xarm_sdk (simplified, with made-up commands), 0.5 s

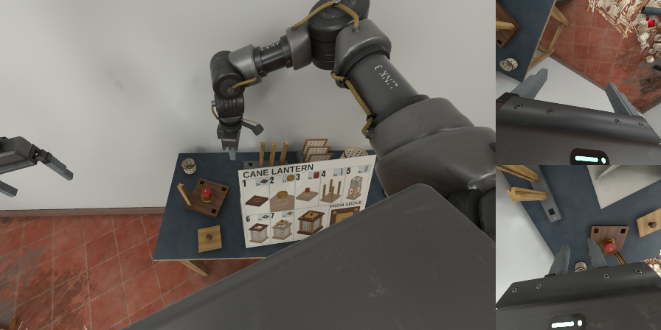R 535 -159 193, 0 0 -100, -88 48 0, 34. L 540 340 311, 0 0 -100, 2 100 0, 110. Base. Camera 118 -30 712, 54 -24 -81, -40 -92 0
right.set_servo_cartesian([535.2, -158.9, 193.3, 180.0, 0.1, -118.7])
right.set_gripper_position(266)
left.set_servo_cartesian([540.2, 339.7, 311.3, -179.8, 0.0, 178.7])
left.set_gripper_position(850)
base.move(0.0, 0.0, 0.0)

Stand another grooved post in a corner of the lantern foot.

right.set_servo_cartesian([556.1, -273.9, 191.2, 179.8, 0.3, -112.9])
left.set_servo_cartesian([540.1, 340.2, 311.1, -179.8, 0.0, 178.7])
